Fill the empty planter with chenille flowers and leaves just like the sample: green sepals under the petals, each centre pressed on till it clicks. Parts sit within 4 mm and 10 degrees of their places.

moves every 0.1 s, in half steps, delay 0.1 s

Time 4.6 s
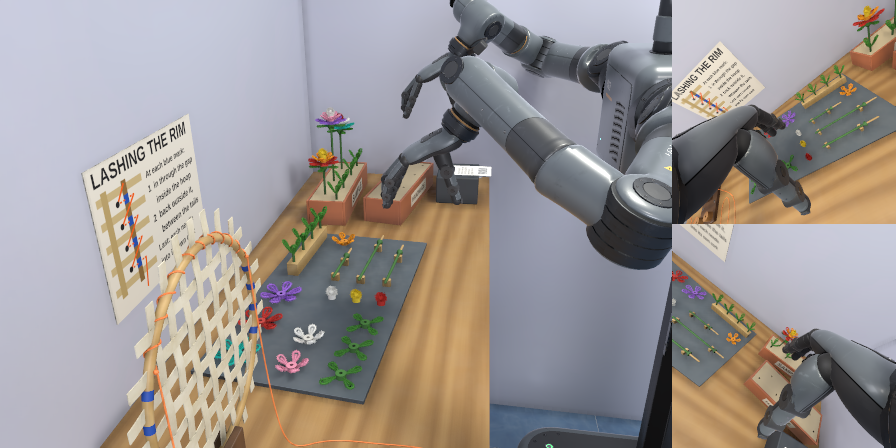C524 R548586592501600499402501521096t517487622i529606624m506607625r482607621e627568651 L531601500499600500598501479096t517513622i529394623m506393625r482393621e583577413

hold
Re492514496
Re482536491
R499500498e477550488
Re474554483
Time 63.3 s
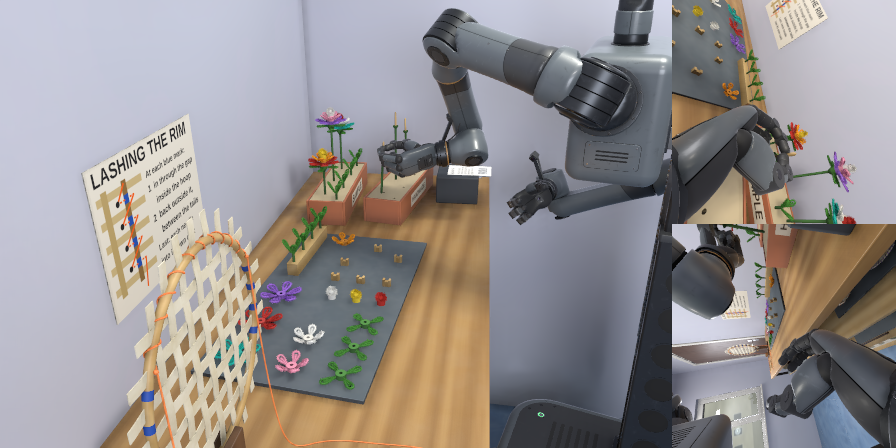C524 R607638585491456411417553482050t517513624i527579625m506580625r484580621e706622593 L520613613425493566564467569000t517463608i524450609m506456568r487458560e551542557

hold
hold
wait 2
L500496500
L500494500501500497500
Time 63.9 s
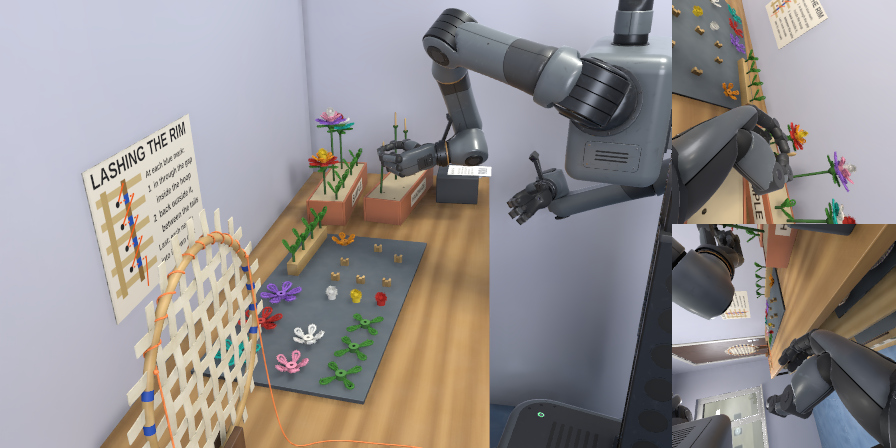C524 R607638585491456411417553482050t517513624i527579625m506580625r484580621e706622593 L520613613425493566564467569000t517463608i524450609m506456568r487458560e551542557

L500494500503500491500
L500496500505500484500
hold
L500498500
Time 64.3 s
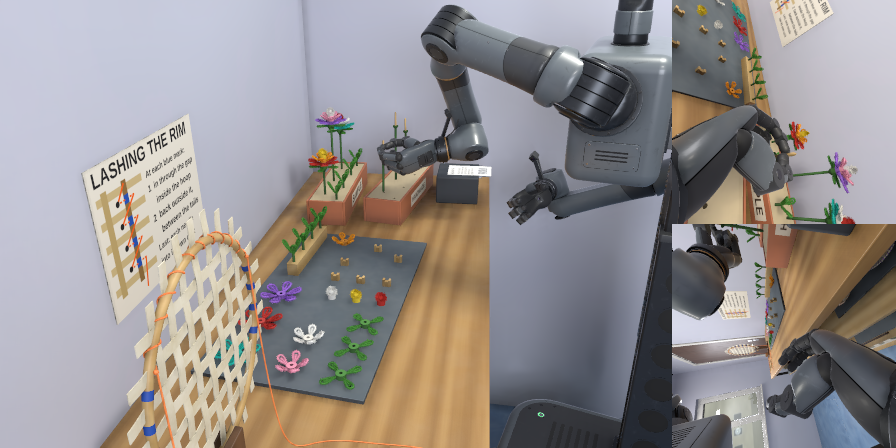C524 R607638585491456411417553482050t517513624i527579625m506580625r484580621e706622593 L520612613424497565561461569000t517463608i524450610m506456568r487458560e550540554

hold
hold
hold
L500502500
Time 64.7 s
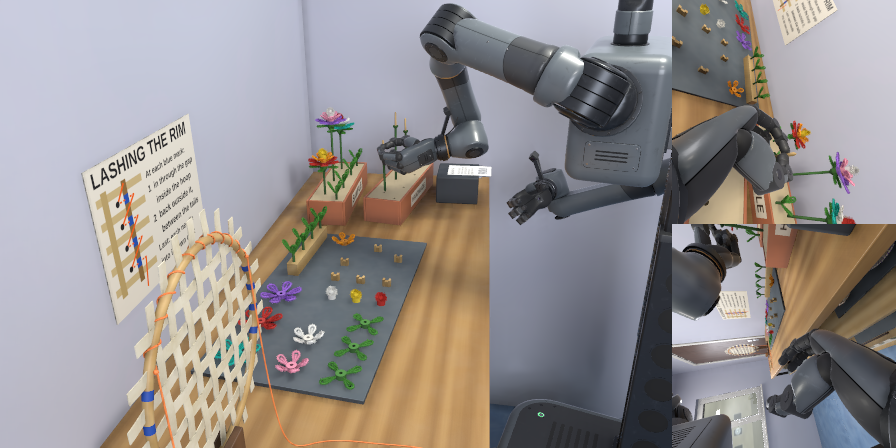C524 R607638585491456411417553482050t517513624i527579625m506580625r484580621e706622593 L520612613424497565561460568000t517463608i524450610m506456568r487458560e549539554

hold
L500504500
L500504500
L500504500
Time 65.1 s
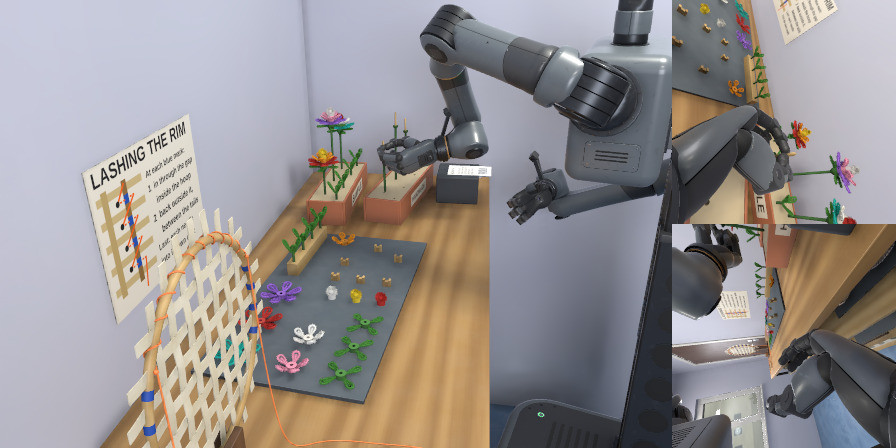C524 R607638585491456411417553482050t517513624i527579625m506580625r484580621e706622593 L520613613424497565561460568000t517463608i524450610m506456568r487458560e549540554

L500504500
L500504500
L500500500
hold
hold
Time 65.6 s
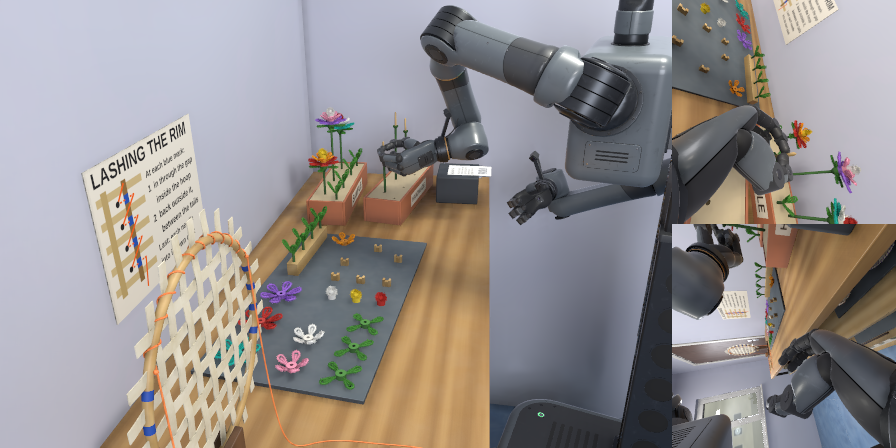C524 R607638585491456411417553482050t517513624i527579625m506580625r484580621e706622593 L520613613424497565561460568000t517463608i524450610m506456568r487458560e549540554

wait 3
L500496500
L500494500502500499500
L500496500504500501500
L499498498506500504500
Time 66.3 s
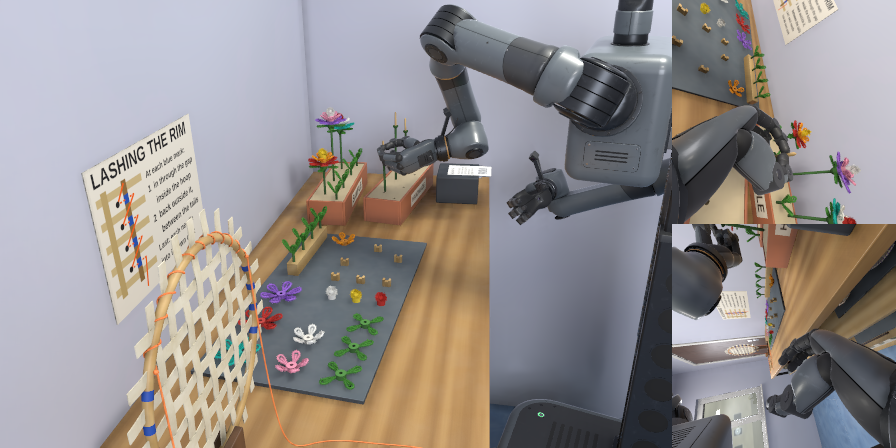C524 R607638585491456411417553482050t517513624i527579625m506580625r484580621e706622593 L520613613424497565561459568000t517463608i524450610m506456568r487458560e549540554

hold
hold
hold
L500502500
hold
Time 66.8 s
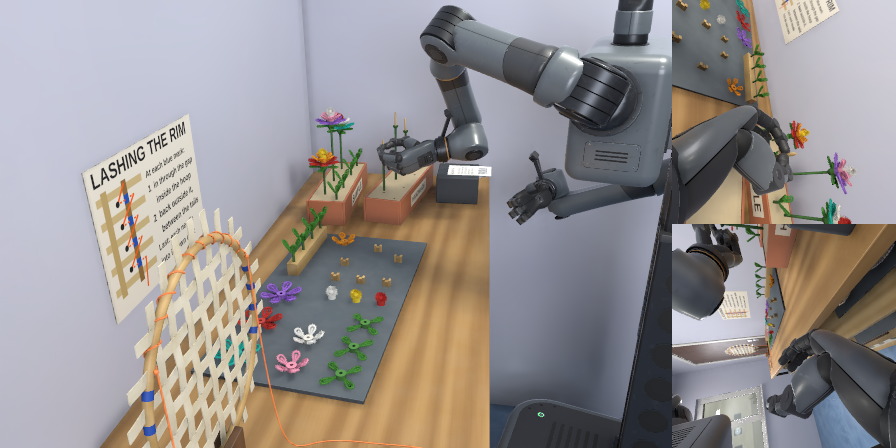C524 R607638585491456411417553482050t517513624i527579625m506580625r484580621e706622593 L520612613425494565562459567000t517463608i524450610m506456568r487458560e550540554

L500504500
hold
L499504498
L499504498
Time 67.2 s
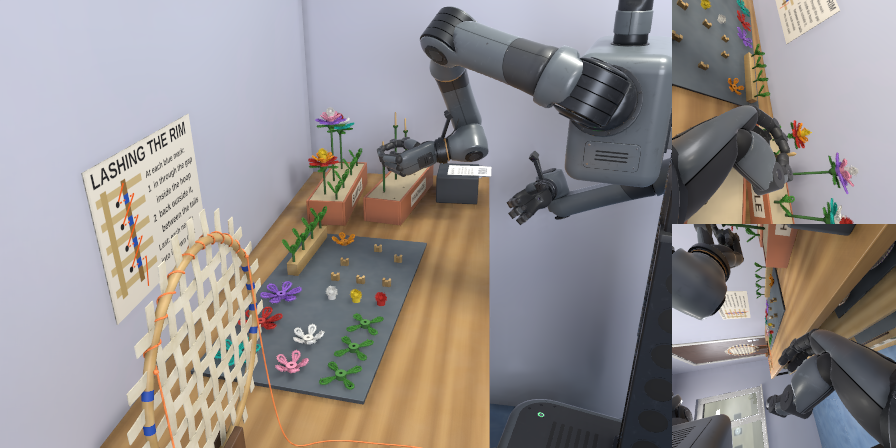C524 R607638585491456411417553482050t517513624i527579625m506580625r484580621e706622593 L520613613425494565562459567000t517463608i524450610m506456568r487458560e549541554

L500504500
L500504500
L500506500
L500508500
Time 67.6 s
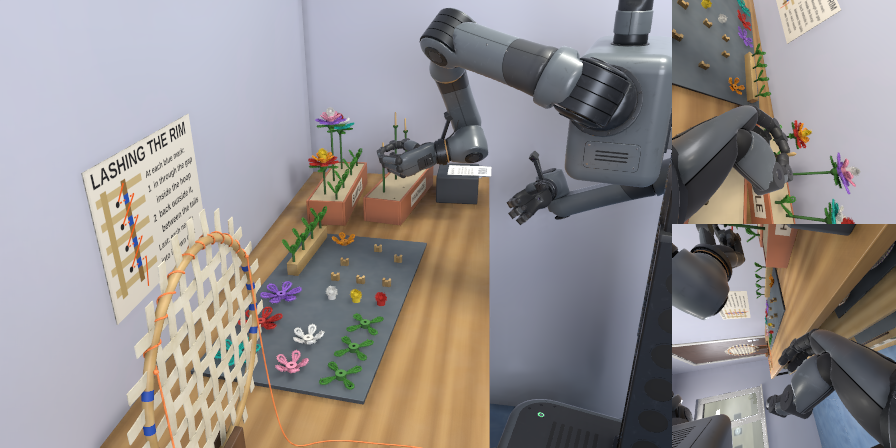C524 R607638585491456411417553482050t517513624i527579625m506580625r484580621e706622593 L519614613425494565562459567000t517463608i524450610m506456568r487458560e549542555

L500510500
L502510499
L502510499
L500508500
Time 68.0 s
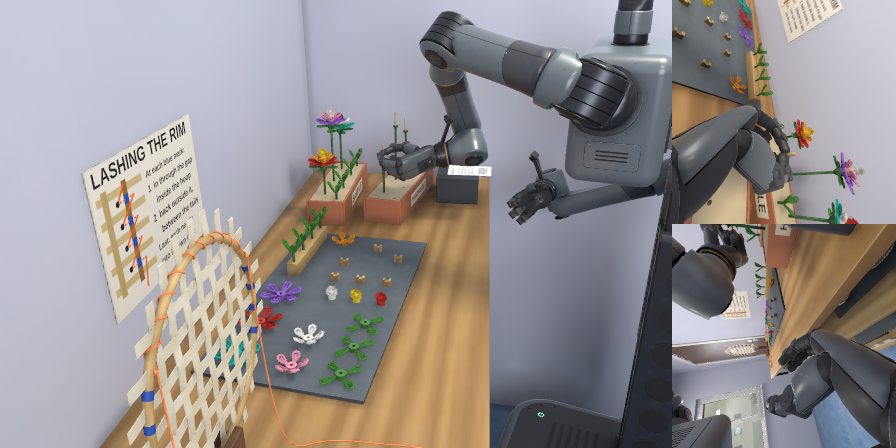C524 R607638585491456411417553482050t517513624i527579625m506580625r484580621e706622593 L520616613425494565562459567000t517463608i524449610m506456568r487458560e550543556

L500508500
L500510500
L500510500
L500508500
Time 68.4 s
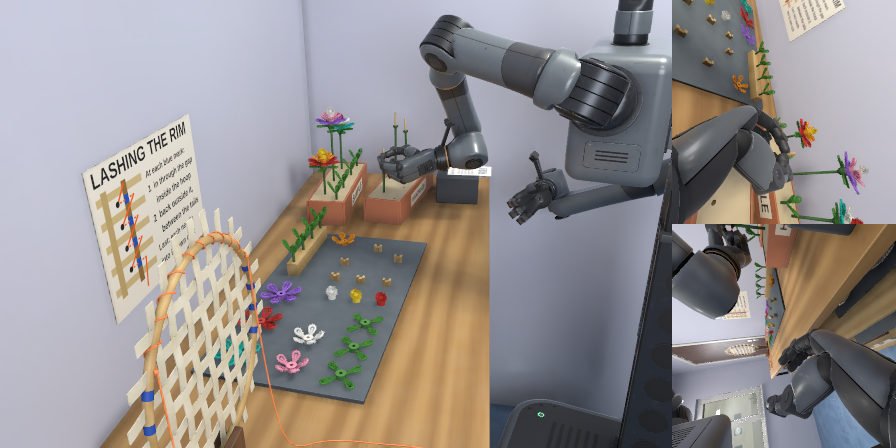C524 R607638585491456411417553482050t517513624i527579625m506580625r484580621e706622593 L520618613425494565562459567000t517463608i524450610m506456568r487458560e550545556

L500508500
L500510500
hold
L500504500
